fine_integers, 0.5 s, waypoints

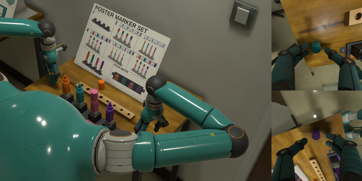R 381 -206 72, 0 1 -100, -90 43 0, 50, tips 0 -34 146, 12 33 147, -12 33 146. L 478 318 49, 0 -1 -100, -43 -90 0, 42, tips 0 30 145, 12 -29 147, -12 -29 147. Base. Camera -436 -502 1069, 67 30 -67, 47 -88 7
38146,-20607,7219,-16817,26488,81,5005,0,-3417,14581,1151,3301,14689,-1151,3295,14647,47788,31761,4920,30617,-6846,82,4187,0,2995,14550,1152,-2905,14657,-1151,-2898,14655,0,0,0

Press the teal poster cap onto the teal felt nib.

38147,-20617,7219,-16815,26491,83,4995,0,-3413,14587,1152,3292,14696,-1152,3307,14638,47731,31864,3255,30619,-6863,96,2417,0,2046,14546,1151,-1976,14654,-1152,-1969,14652,-15,-15,0
